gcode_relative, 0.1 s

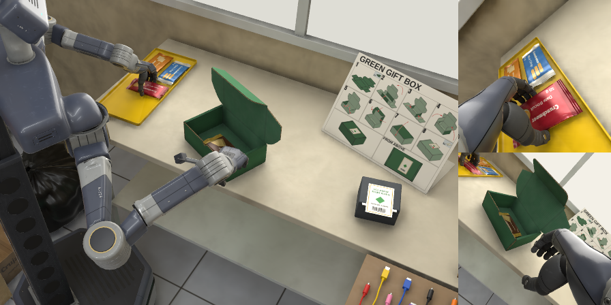R 397 -385 166, 17 12 -98, 80 56 21, 47, tips 15 16 124, 21 78 125, 4 78 125, -13 78 121, -28 80 109. L 503 268 18, 0 0 -100, -87 -50 0, 70, tips 15 -3 124, 21 -87 125, 4 -89 125, -12 -88 122, -27 -84 109. Base. Camera -214 -1194 1263, 43 56 -71, 80 -59 2

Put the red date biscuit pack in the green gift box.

T1 G91 G1 X0.0 Y0.0 Z0.0 A0.0 B0.0 C0.0 S46.3
T2 G91 G1 X0.0 Y0.0 Z0.0 A0.0 B0.0 C0.0 S66.1
T2 M100 (thumb) 0.0 1.3 -0.8
T2 M100 (index) 0.0 -0.9 -0.1
T2 M100 (ring) 0.0 -3.0 0.0
T2 M100 (little) 0.0 1.9 0.0
